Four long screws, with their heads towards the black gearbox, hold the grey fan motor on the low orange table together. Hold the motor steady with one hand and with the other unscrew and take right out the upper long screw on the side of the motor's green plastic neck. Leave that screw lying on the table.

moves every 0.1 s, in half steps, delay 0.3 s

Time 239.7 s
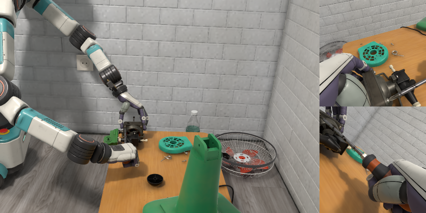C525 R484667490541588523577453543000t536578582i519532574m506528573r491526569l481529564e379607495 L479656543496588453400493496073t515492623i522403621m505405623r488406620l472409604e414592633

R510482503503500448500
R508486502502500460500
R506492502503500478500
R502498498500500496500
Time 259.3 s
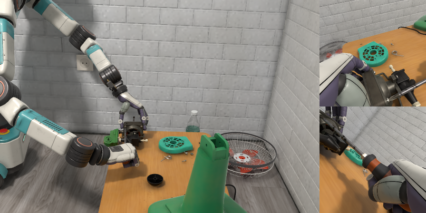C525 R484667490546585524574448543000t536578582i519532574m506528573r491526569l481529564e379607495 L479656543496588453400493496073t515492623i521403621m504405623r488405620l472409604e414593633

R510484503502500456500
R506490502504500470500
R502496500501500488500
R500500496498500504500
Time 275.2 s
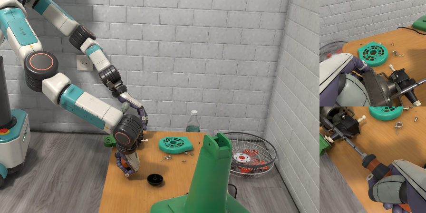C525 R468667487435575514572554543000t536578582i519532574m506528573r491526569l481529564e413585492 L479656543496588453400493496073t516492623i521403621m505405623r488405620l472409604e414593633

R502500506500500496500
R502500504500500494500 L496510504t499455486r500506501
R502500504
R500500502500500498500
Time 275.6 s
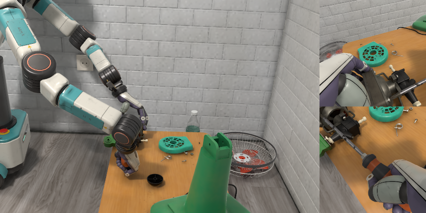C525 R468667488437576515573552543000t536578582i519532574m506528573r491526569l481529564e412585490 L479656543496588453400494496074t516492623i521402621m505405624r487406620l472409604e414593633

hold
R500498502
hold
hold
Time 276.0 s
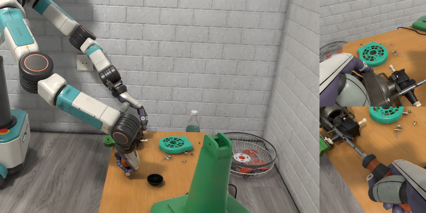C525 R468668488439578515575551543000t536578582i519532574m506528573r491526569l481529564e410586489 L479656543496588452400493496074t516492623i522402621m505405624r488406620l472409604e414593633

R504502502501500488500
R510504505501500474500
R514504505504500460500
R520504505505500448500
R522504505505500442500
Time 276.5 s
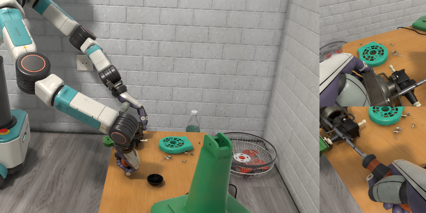C525 R469668488444581515578546543000t536578582i519532574m506528573r491526569l481529564e408586488 L478656543496588452400493496074t515492623i522402621m505405624r488406620l472409604e414593633

R522500505505500440500e433512480
R522498505505500440500
R522496505503500442500
R522494503503502442500
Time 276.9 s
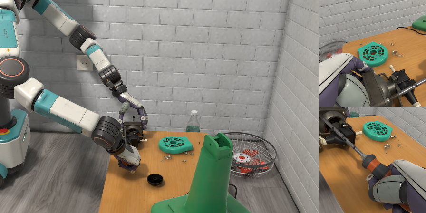C525 R475669489484597519589506545000t536578582i519532574m506528573r491526569l481529564e391588481 L479656543496588452400493496074t515492623i522402621m505405624r488405620l472409604e414593634

R520492503505502442500
R518492503505500442500
R518490501503502440500t503502500i500499499
R516486501503502440500t501503498i499498498r500500499
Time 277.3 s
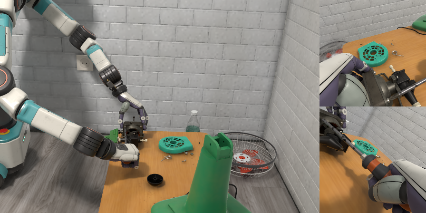C525 R481668490521595522585471544000t536578582i519532574m506528573r491526569l481529564e382595484 L479656543496588452400493496074t514492623i522402621m505405624r488405620l472409604e414593634

R514486503505500442500t498503494i499498496
R514484503505500444500t496504492i499498494 Lt502455486
R512484501505500446500t496504491i500498492
R508486500504500458500t496504492i501498491
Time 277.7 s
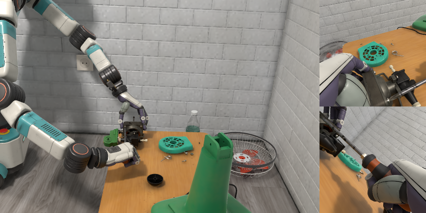C525 R486665490560576525564436543000t538578584i519532576m506528573r491526569l481529564e380609498 L479656543496588453400493496074t515492623i522402621m505405624r488405620l472409604e414593634

R506490500501500472500
R502494496501500490500
R500500494500500506500
R498506492499500516500
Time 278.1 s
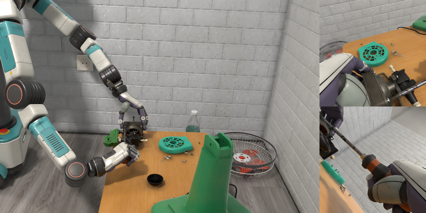C525 R489661490583549527537416540000t536577581i519531575m506528573r492526569l481529564e393611506 L479656543496588453400493496074t515492623i522402621m505405624r488405620l472409604e414593634

R497508490499500524500
R490514491496500544500e435504475
R486518495495500562500e426492456
R484518499496500566500e443472439
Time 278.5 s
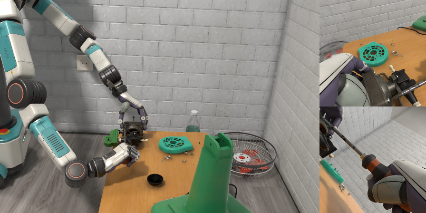C525 R489661489580553527541418540000t536578581i519531575m506528573r492526569l481529564e394610506 L479656543496588453400493496074t515492623i522402621m505405624r488406620l472409604e414593634

R482516499496500568500e470452428
R478512499494500568500e498434424
R478510499494500568500e524422431
R476508499496500570500
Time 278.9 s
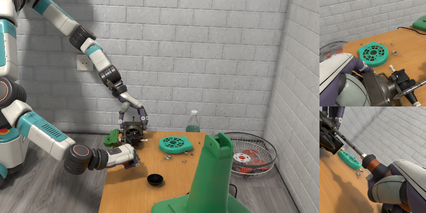C525 R485667488549584524572446543000t536578581i519531575m506528573r492526569l481529564e381608497 L479656543496588453400493496074t515492623i521402621m505405624r488406620l472409604e414593634

R474504497496502570500
R472500495496502568500
R472498497496500568500
R474494497494500570500
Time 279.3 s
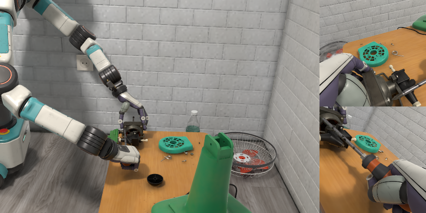C525 R478670488500598520589491545000t536578581i519531575m506528573r492526569l481529564e386592482 L479656543496588453400493496074t515492623i521402621m505405624r488406620l472409604e414593634

R478492499494500566500
R484490503497500550500
R490492507498500530500
R496496506499500514500
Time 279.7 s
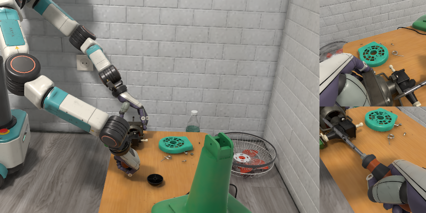C525 R470669486451586516581538544000t536578581i519531575m506528573r492526569l481529564e402585484 L479656543496588453400494496074t515492623i521402621m505405624r488406620l472409604e414593634

hold
hold
hold
hold
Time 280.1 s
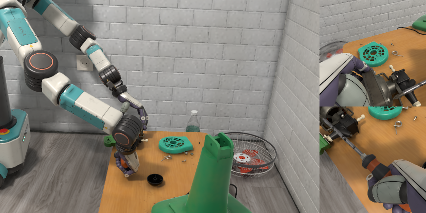C525 R468667487435574515572555543000t536578581i519531575m506528573r492526569l481529564e414585491 L479656543496588453400493496074t515492623i521402621m505405624r488406620l472409604e414593634

R502498504500500498500
R504498506500500496500
R502498504500500494500
R500500504502500494500
R502500504502500496500
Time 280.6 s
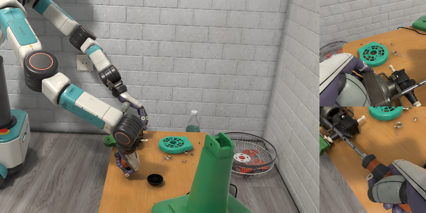C525 R468667488436575515573554543000t536578581i519531575m506528573r492526569l481529564e413585491 L479656543496588453400494496074t516492623i521402621m505405624r488406620l472409604e414593634

R502500504500500496500
hold
hold
hold
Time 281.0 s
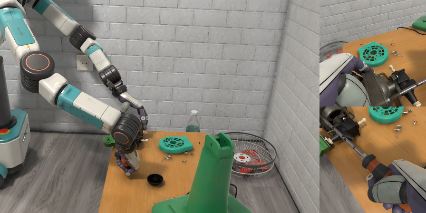C525 R469667488439578515575551543000t536578581i519531575m506528573r492526569l481529564e410585489 L479656543496588453400494496074t516492623i521402621m505405624r488406620l472409604e414593634

R506502502503500488500
R510504505503500474500
R512504505502500460500
R518504505503500448500
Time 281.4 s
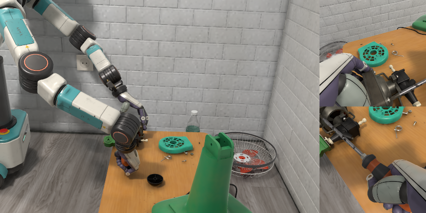C525 R469668489442580515577548543000t536578581i519531575m506528573r492526569l481529564e409585488 L479656543496588453400493496074t515492623i521402621m505405624r488406620l472409604e414593634

R522502505505500442500
R522500505505500440500e435512480
R522498505505500442500t503504501i500501498
R522496505505500442500t500505500i499502498
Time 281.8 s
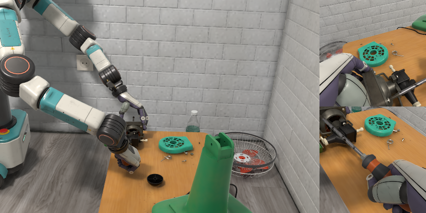C525 R473669489468593518587522544000t536578581i519531575m506528573r492526569l481529564e398586482 L479656543496588453400493496074t515492623i522402621m505405624r488406620l472409604e414593634

R520496505503500442500t497506497i499502496
R518494505503500442500t494507491i500501494
R518490503503500442500t494507488i501500493
R516490503505502442500t495506489i501499492
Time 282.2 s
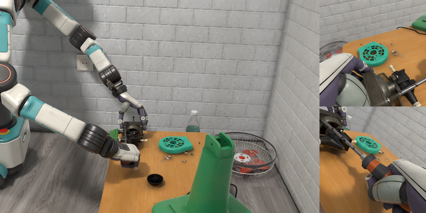C525 R480669490510597522588481544000t538578584i519532576m506528573r492526569l481529564e385591481 L479656543496588453400493496074t515492623i522402621m505405624r488406620l472409604e414593634

R516488503505502440500
R514486503505502442500
R514484503505500442500
R512484503503500444500
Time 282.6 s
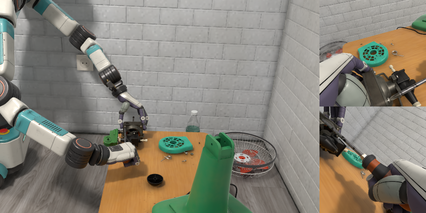C525 R485666490551583525571444543000t536578582i519532575m506528573r492526569l481529564e379606494 L479656543496588453400493496074t515492623i522402621m505405624r488406620l472409604e414593634

R508486502502500458500
R504490502503500474500
R502496498501500490500
R500502494500500506500
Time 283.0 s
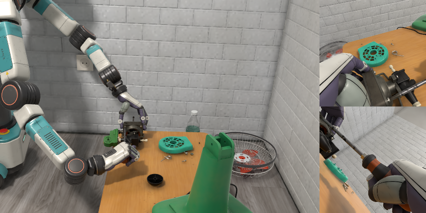C525 R489661490580553526541418540000t536578582i519532575m506528573r492526569l481529564e388612506 L479656543496588453400493496074t515492623i522402621m505405624r488406620l472409604e414593634

R499506490499500516500
R497508490497500524500
R494514492496500544500e437502473
R488518495497500562500
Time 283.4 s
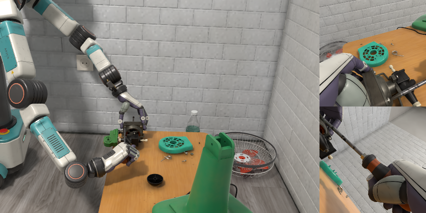C525 R489660490583550527537416540000t536578582i519532575m506528573r492526569l481529564e395610506 L479656543496588453400493496074t515492623i522402621m505405624r488406620l472409604e414593634

R482518499496500568500
R482516499494500568500
R480512499494500568500
R478510499496500568500
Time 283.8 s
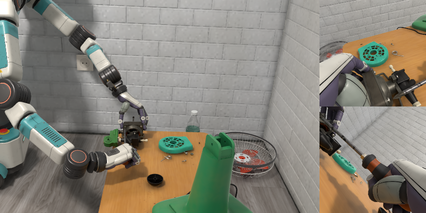C525 R486665488559577525565436542000t536578582i519532575m506528573r492526569l481529564e383610500 L479656543496588453400493496074t515492623i522402621m505405624r488406620l472409604e414593634

R476508499496500568500e547420442
R474504497496500570500
R472500497496502570500
R474498497494502568500
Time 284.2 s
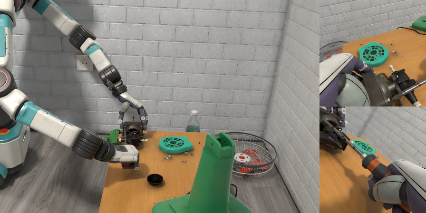C525 R480669488513597521587479545000t536578582i519532575m506528573r492526569l481529564e383596485 L479656543496588453400493496074t515492623i522402621m505405624r488406620l472409604e414593634

R474494497494500568500 L496510502
R478492497494500566500
R484492503497500550500
R492492508498500530500
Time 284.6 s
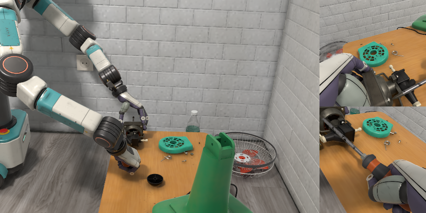C525 R471669487457589516584533544000t536578582i519532575m506528573r492526569l481529564e402585483 L479656543496588453400494496074t515492623i522402621m505405624r488406620l472409604e414593634

R496496504499500514500
hold
hold
hold
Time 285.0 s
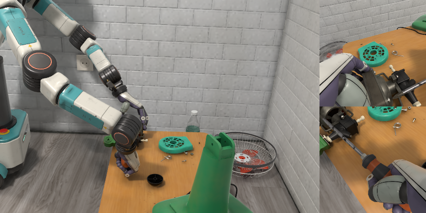C525 R468667487435575515573554542000t536578582i519532575m506528573r492526569l481529564e413585491 L479656543496588453400493496074t515492623i522402621m505405624r488406620l472409604e414593634

hold
R500498502
hold
R500500504500500498500
R502500506502500496500
